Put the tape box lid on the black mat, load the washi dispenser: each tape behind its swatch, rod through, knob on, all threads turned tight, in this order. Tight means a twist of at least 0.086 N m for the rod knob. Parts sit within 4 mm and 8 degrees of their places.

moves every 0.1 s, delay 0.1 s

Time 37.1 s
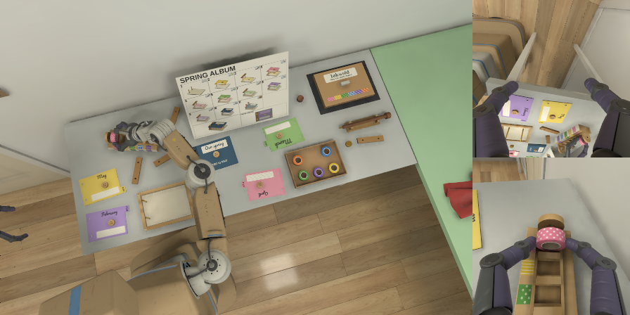C578 R381805337421561511506490599036t500473645i500526646e472759287 L306787252519597513446499584094t500556646i500445647e306715189

R501498498t500497500i500503500
R501495498t500495500i500504500
R503486497
R506477497t500498500i500504500
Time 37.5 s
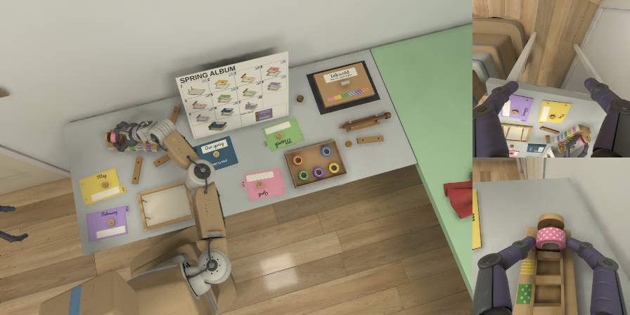C578 R381805337422561511506489599043t500470645i500529646e472759287 L306787252519597513446499584094t500556646i500445647e306715189

R510472497501499499500t500499500
R516474496502499498500
R524482494503498497500
R532492494505498496500
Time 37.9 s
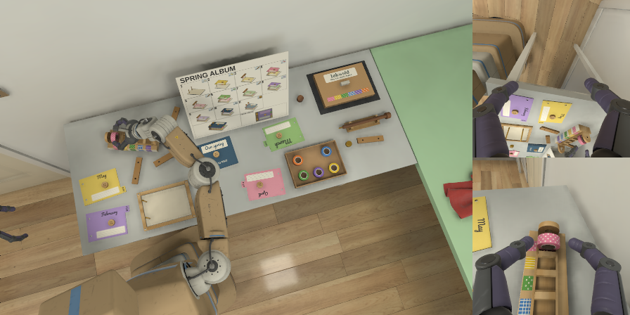C578 R385795337422562512505488599049t500467645i500532646e477754288 L306787252519597513446499584094t500556646i500445647e306715189

R536497494507497496500e534499502
R540500493507497495500
R545500492508497493500t500499501
R548500492509496492500
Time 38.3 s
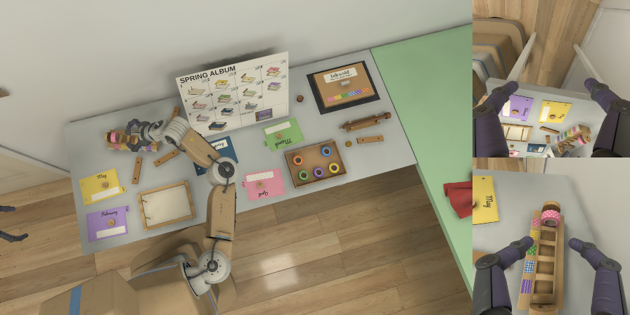C578 R400793334426566515501478598049t500467645i500532646e493754288 L306787252519597513446499584094t500556646i500445647e306715189

R552501491509495492500
R556501491509495491500
R559501491510494490500
R560501491510494490500
